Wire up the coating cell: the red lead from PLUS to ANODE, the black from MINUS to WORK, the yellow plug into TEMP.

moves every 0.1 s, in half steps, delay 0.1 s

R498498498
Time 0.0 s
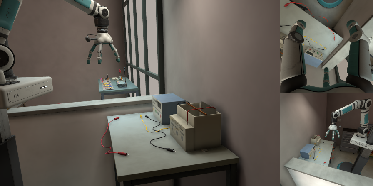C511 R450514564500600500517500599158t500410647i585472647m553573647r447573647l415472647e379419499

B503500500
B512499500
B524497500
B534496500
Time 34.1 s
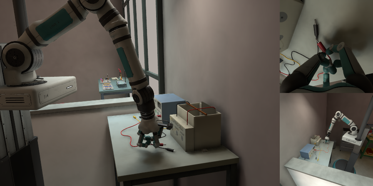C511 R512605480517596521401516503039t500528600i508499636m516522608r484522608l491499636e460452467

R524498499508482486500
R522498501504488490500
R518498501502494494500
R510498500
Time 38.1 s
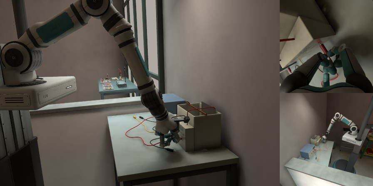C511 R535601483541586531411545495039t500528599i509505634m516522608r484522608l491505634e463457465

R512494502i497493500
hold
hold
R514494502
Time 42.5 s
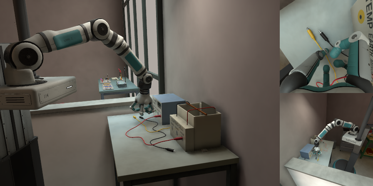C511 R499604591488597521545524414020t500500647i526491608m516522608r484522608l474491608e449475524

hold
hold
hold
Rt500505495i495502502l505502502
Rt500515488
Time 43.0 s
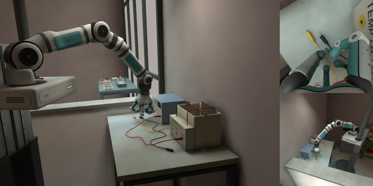C511 R499605592488597521545524414020t500500647i526491608m516522608r484522608l474491608e449477525

R498498498t500515487i495502502l505502502
Rt500513486i495502502l505502502
Rt500509487i495502501l505502501
Rt500507487i495502501l505501501
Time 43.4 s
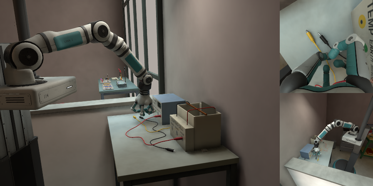C511 R499605592488597521545524414031t500517632i520494611m516522608r484522608l480494611e449477525

Rt500506487i495501501l505501501
Rt500505487i495501501l505501501
Rt500504486i497501502l503501502
Rt500503486i498500503l502501503
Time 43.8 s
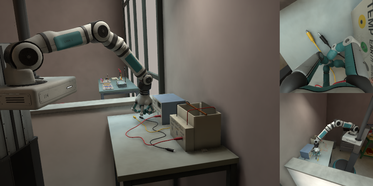C511 R499605592488597521545524414037t500525615i514496613m516522608r484522608l486495613e449477525

Rt500502489i499500503l501500503
Ri500500504l500500504
R498500500t500500498i501500504l499500504
R498518510i501500504l499500504
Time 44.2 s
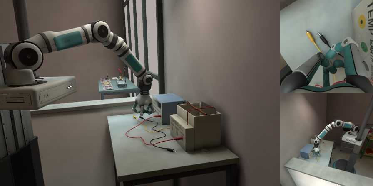C511 R499605592488597521545524414039t500528601i513496617m516522608r484522608l487496617e449477525

R501536518500500498500i501499504l499500504
R500542516i501499504l499499504
R498534510i501499504l499499504
R496518504i502500504l499499504
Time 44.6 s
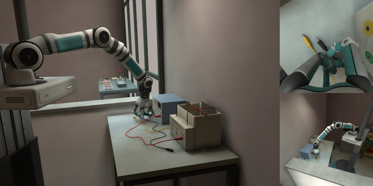C511 R500612595489597521545524414039t500528600i514495622m516522608r484522608l485495622e450485527

Ri502500504l498500504
R498498498i502500504l498500504
Ri502499504l498500504
Ri495502501l505502501
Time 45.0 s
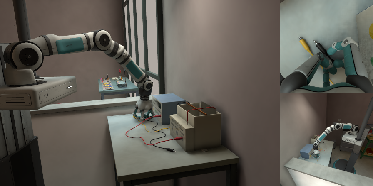C511 R500614596489597521545524414039t500528600i517495627m516522608r484522608l483495627e450487528

Ri495502501l505502501
Ri495502501l506502501
Ri494501500l506501500
Ri494501500l506501500
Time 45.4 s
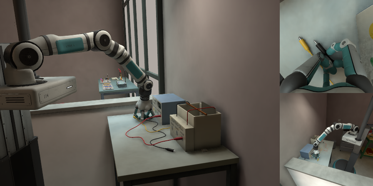C511 R500614596489597521545524414039t500528600i512496630m516522608r484522608l488496630e450488528

Ri494502500l506502499
Ri495502500l506502500
Ri494502500l506501500
Ri494501499l507501499
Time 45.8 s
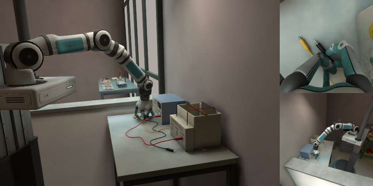C511 R500614596489597521545524414039t500528600i509498632m516522608r484522608l491498632e450487528

Ri493501498l507500497
hold
Ri493501496l507500496
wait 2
R496498498
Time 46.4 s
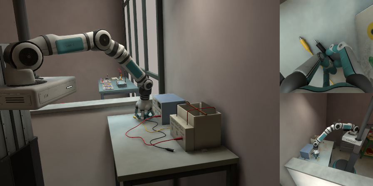C511 R500614596489597521545524414039t500528600i508498634m516522608r484522608l492499633e450487528

R496494498
R496484498502500500500
R498472494
R498466488506510504500
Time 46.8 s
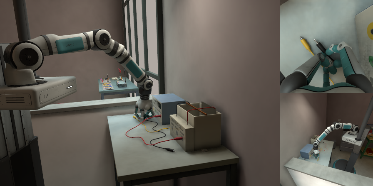C511 R500612596489597522545524414039t500528600i509498634m516522608r484522608l492498634e450486527

R496468484512522508500
R498478484520534511500
R496488484524544515500
R496494484522550513500
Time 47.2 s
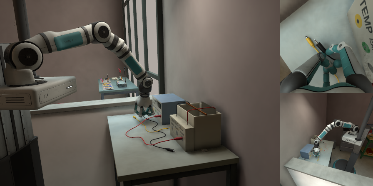C511 R499606593488594532530534411039t500528600i509498634m516522608r484522608l492498634e451477524

R496494486520552511500
R494496488516550509500
R494498486512550508500
R496496488508550506500
